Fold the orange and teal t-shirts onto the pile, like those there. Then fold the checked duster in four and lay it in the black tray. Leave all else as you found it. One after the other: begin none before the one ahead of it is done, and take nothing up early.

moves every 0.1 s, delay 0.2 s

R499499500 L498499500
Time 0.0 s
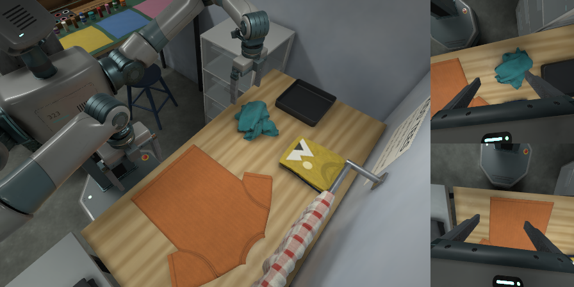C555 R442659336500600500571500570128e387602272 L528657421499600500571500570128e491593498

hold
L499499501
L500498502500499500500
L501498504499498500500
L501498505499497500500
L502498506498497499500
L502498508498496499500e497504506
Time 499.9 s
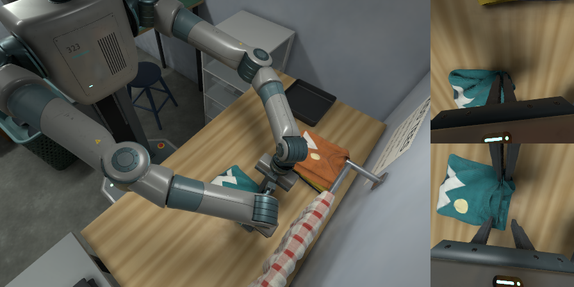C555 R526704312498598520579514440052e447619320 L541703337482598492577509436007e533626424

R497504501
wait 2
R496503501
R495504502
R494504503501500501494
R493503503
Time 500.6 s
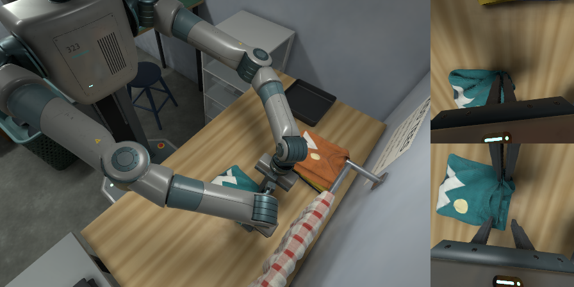C555 R526704312498598520579514440052e447619320 L541703337482598492577509436007e533626424

R493503504501500501492
R493503504
R493503505501500500493
R492503505
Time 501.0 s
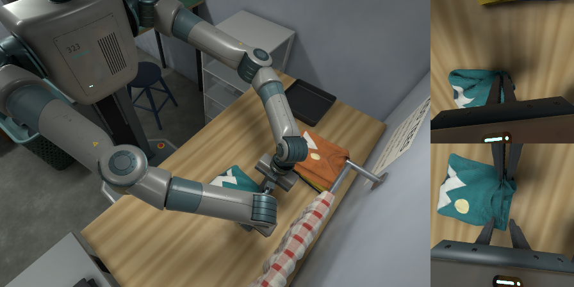C555 R525704312498598520579514440041e446620318 L541703337482598492576509436007e533626424

R493502504501500501493
R493503504
R494503504500500501494
R494503504
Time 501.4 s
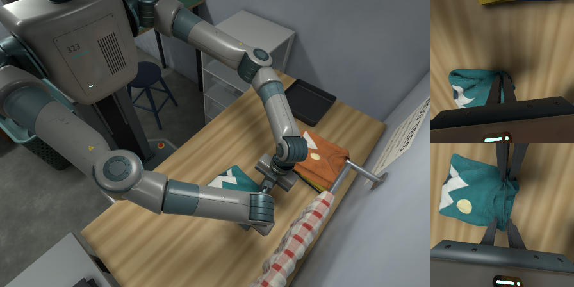C555 R524704313498598520579514440027e443620315 L541703337482598492577509436007e533626424

R494503504500500500494
hold
R496504502500500500492
R497504502500501500492
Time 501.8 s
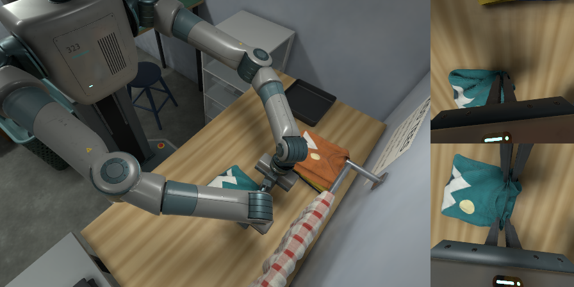C555 R523704314497598520579515440016e442620313 L541703337482598492576509436007e533626424

hold
R497504501
hold
hold
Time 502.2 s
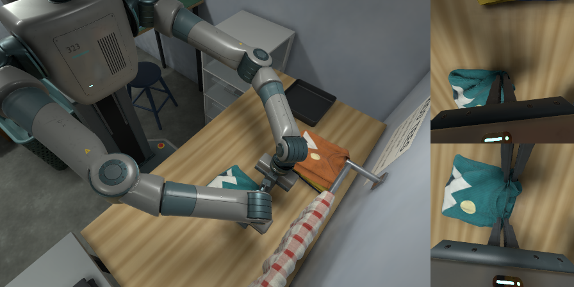C555 R523704314498598520578515439009e442620312 L541703337482598492576509436007e533626424

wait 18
R497503501
hold
R497504501
hold
hold
hold
hold
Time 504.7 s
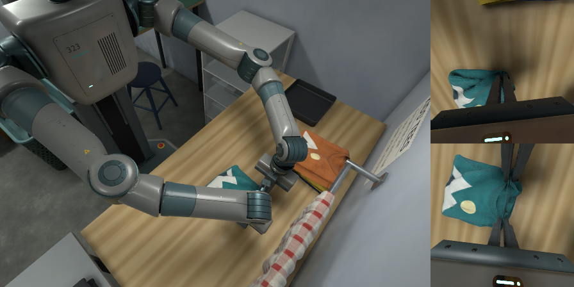C555 R523704315498598521578515439009e441620312 L541703337482598492576509436007e533626424

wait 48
R497499501499500499500 L498500502500500499500
R497494502498501497500 L498495502500500498500
R496487502498501496500 L498489502499500498500
R496481502497502495500 L498484503499500497500
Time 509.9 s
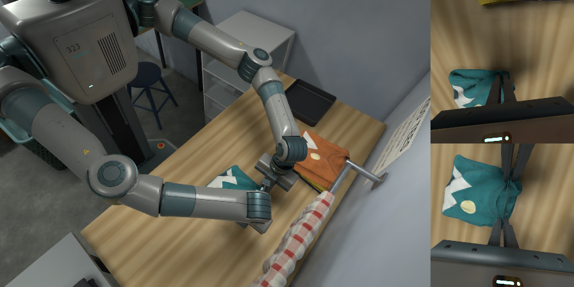C555 R523704315498598520578514439007e441620312 L541703337482598492577509436007e533626424

R495475503497502494495 L497478503498500497500
R494472505497502494500 L496474504497501496500
R493472506497502494500 L495472505496500496500
R492472507497502494500 L494473506496500496500
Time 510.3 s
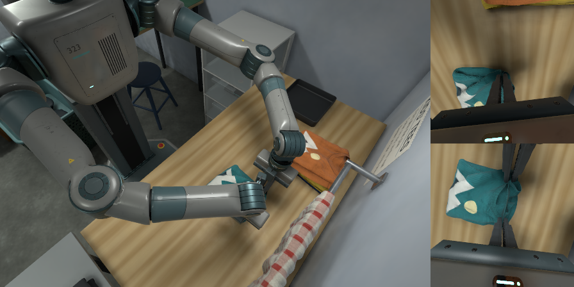C555 R522698315505599516577507437004e435618303 L541697338486599491577505436006e535624428

R492475507497502495500 L494475507497500497500
R491477507497501496500 L493478507497500497500
R492481506498501496500 L493481507498500497500
R493484506498501497500 L493484506498500498500
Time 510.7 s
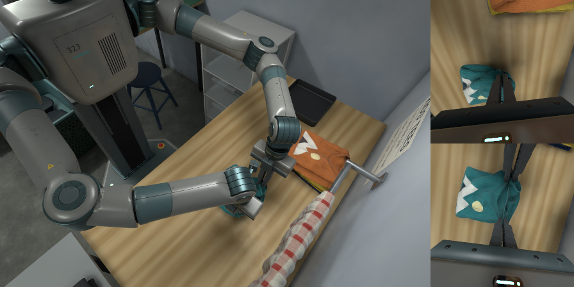C555 R519689318511599512576499435004e428612296 L539689340490599486577499436006e538621434

R494490505 L495489504
hold
R498498500
hold
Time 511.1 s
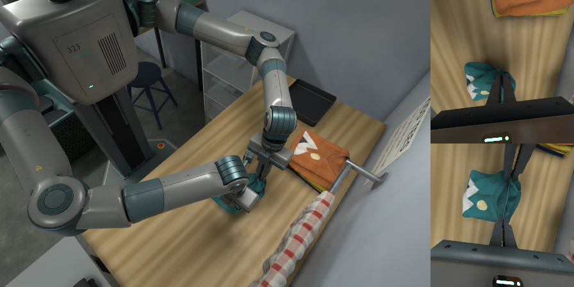C555 R517684320515598510575495435004e425609292 L537684342493598484577495436006e540619438

R499499500500500499500
R499499500 L499499501
hold
hold
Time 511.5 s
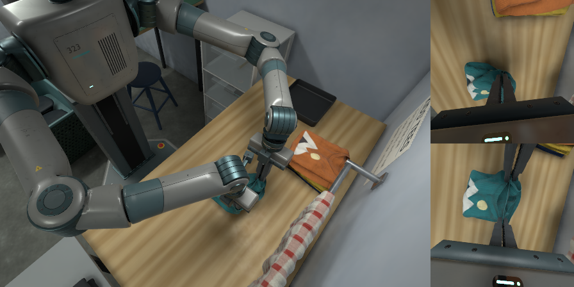C555 R518684319515598510575495435004e425609292 L537684342492598484577496436006e540619438

hold
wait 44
R496492503 L496492503500500499500
R493486506499501499500 L492485506499501499500e503492504
R489479509 L489479509
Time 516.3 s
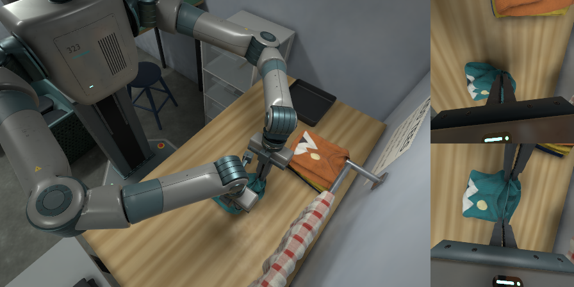C555 R518684319515598510575495435004e425609292 L538684342492598484577496436006e540619438

R487477510499501498500 L488476511499501499500
R486474512500501498500 L487474513499501499500
R484473512500501498500 L485472513499501498500
R482470515500501498500 L483470515
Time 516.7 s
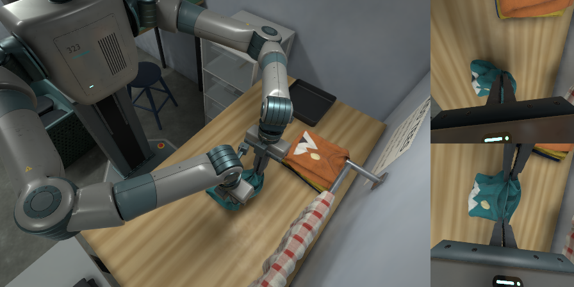C555 R514677322517598508575493434004e423606290 L534677345494598483576494435006e541616441

R480468517500501498500 L480467517499500499500
R477466519500501498500 L477466520498500499500
R475465521 L475466522
R475465521500500499500 L475464521499500499500
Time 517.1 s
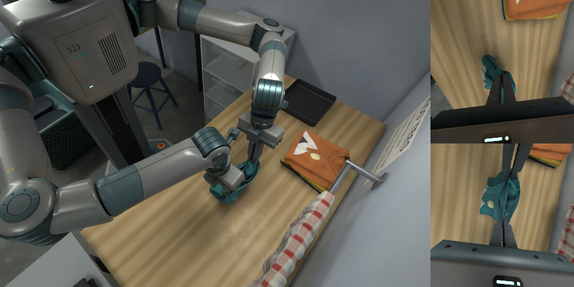C555 R509667327520598508573491433004e419601286 L529667350495598482575491435006e543612445

R477463519501500498500 L478462518
R481461515 L481461515500500499500e503478505
R485460511501501498500 L484460512
R490461508500501498500 L489460508499500499500
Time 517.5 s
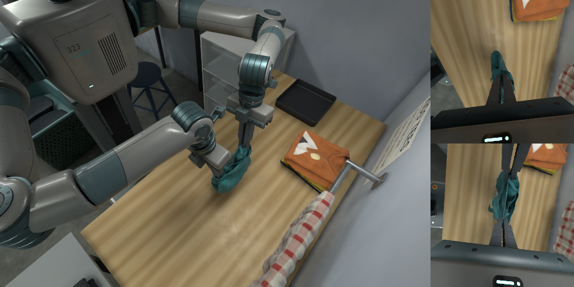C555 R501655335522597508573489432004e415595284 L521655357497598480575489435006e544607451

R494463505500500498500 L494463505
R497466503500500498500 L497466502499500499500
R499468501 L498469501
R499472500500500498500 L498471500
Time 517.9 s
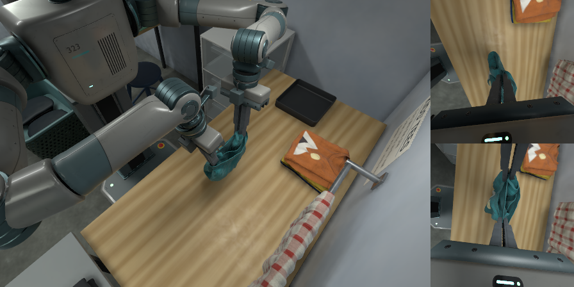C555 R498642337524597508572488432004e413587283 L518641360498598479575487435006e545599452

R499475500 L499475500
R498483500 L499483500
hold
hold
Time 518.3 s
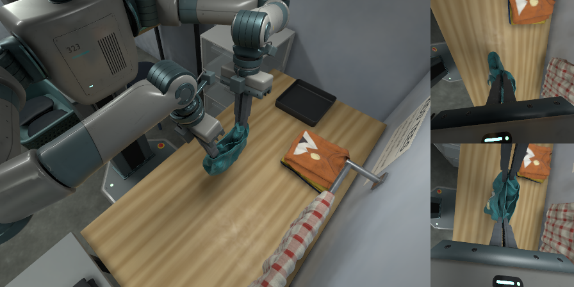C555 R498632337526596508572486432004e412582283 L518632360499598478575487436006e545593451

L499499500499500499500
hold
hold
L498498501500500500500
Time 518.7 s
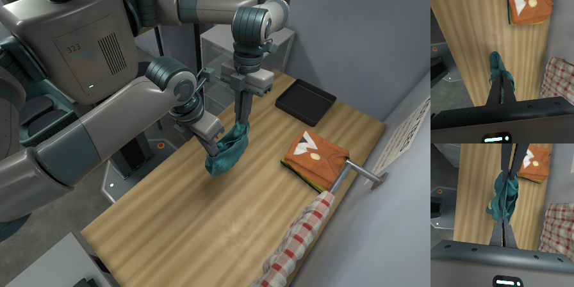C555 R498631337526596508572486432004e412581283 L518631360499598478575486436006e545592450

hold
hold
L499499500
hold
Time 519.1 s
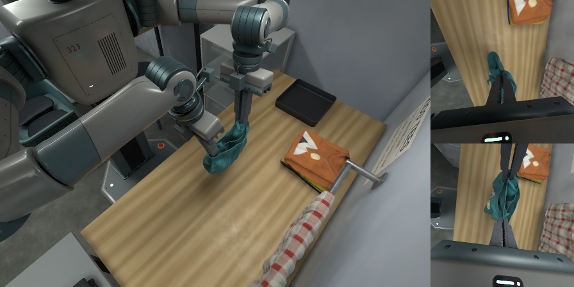C555 R498631337526596508572486432004e412581283 L518631360499598478575486436006e545592451

hold
hold
hold
hold
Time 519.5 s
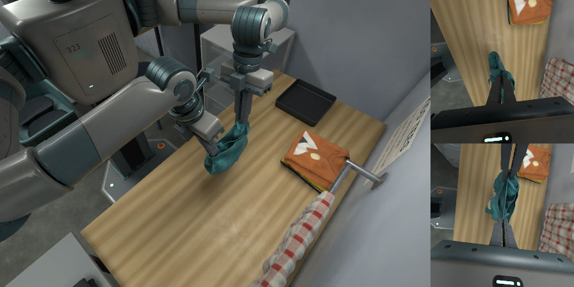C555 R498631337526596508572486432004e412581283 L518631360499598478575486436006e545592450

hold
hold
hold
hold
